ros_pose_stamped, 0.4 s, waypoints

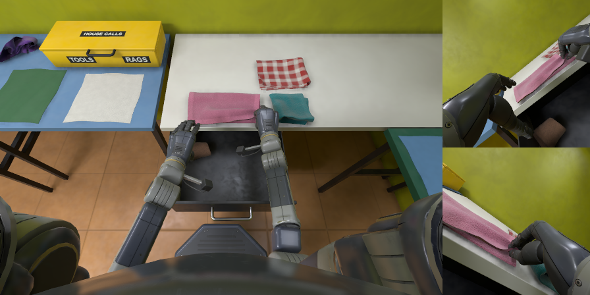R 574 -144 809, 72 2 -69, 69 2 72, 0, tips 16 40 125, 25 51 126, 4 50 125, -12 46 122, -28 49 109. L 431 92 853, 56 -10 -82, -81 14 -57, 96, tips 15 12 123, 21 -104 125, 4 -106 125, -13 -107 122, -27 -101 104. Base. Head 0 62. Camera 96 0 1445, 47 0 -88, 0 -100 0
right_pose: {position: {x: 0.5743, y: -0.1440, z: 0.8092}, orientation: {x: 0.640, y: 0.661, z: 0.282, w: 0.273}}
right_gripper: {position: 0.0000}
right_thumb: {thumb_x: 0.0162, thumb_y: 0.0401, thumb_z: 0.1250}
right_index: {index_x: 0.0245, index_y: 0.0508, index_z: 0.1259}
right_middle: {middle_x: 0.0042, middle_y: 0.0505, middle_z: 0.1254}
right_ring: {ring_x: -0.0125, ring_y: 0.0465, ring_z: 0.1220}
right_little: {little_x: -0.0280, little_y: 0.0492, little_z: 0.1095}
left_pose: {position: {x: 0.4313, y: 0.0918, z: 0.8525}, orientation: {x: -0.612, y: 0.732, z: -0.229, w: 0.192}}
left_gripper: {position: 0.0960}
left_thumb: {thumb_x: 0.0150, thumb_y: 0.0123, thumb_z: 0.1229}
left_index: {index_x: 0.0210, index_y: -0.1041, index_z: 0.1248}
left_middle: {middle_x: 0.0040, middle_y: -0.1063, middle_z: 0.1254}
left_ring: {ring_x: -0.0128, ring_y: -0.1068, ring_z: 0.1216}
left_little: {little_x: -0.0271, little_y: -0.1012, little_z: 0.1039}
base: {forward: 0.0000, left: 0.0000, turn_left: 0.000}
head: {pan: -0.001, tilt: 1.083}

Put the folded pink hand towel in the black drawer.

right_pose: {position: {x: 0.5721, y: -0.1436, z: 0.8079}, orientation: {x: 0.653, y: 0.672, z: 0.252, w: 0.242}}
right_thumb: {thumb_x: 0.0174, thumb_y: 0.0641, thumb_z: 0.1139}
right_index: {index_x: 0.0197, index_y: 0.0359, index_z: 0.1191}
right_middle: {middle_x: 0.0047, middle_y: 0.0438, middle_z: 0.1219}
right_ring: {ring_x: -0.0125, ring_y: 0.0464, ring_z: 0.1220}
right_little: {little_x: -0.0279, little_y: 0.0491, little_z: 0.1094}
left_pose: {position: {x: 0.4479, y: 0.0915, z: 0.8523}, orientation: {x: -0.620, y: 0.724, z: -0.229, w: 0.197}}
left_gripper: {position: 0.0687}
left_thumb: {thumb_x: 0.0151, thumb_y: -0.0076, thumb_z: 0.1248}
left_index: {index_x: 0.0208, index_y: -0.0907, index_z: 0.1259}
left_middle: {middle_x: 0.0041, middle_y: -0.0880, middle_z: 0.1254}
left_ring: {ring_x: -0.0127, ring_y: -0.0882, ring_z: 0.1217}
left_little: {little_x: -0.0272, little_y: -0.0873, little_z: 0.1089}
base: {forward: 0.0002, left: 0.0000, turn_left: 0.000}
head: {pan: -0.001, tilt: 1.081}
